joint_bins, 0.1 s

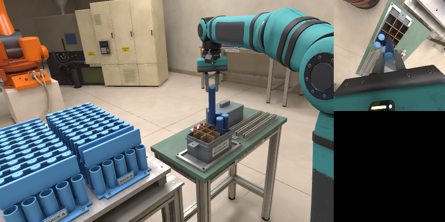R joints 52 3 87 0 90 16, 450 -491 259, 0 0 -100, 93 38 0, 26. Camera 211 358 536, 43 -82 -38, -90 -44 -8

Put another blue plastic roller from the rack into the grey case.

128 128 132 128 124 128 0
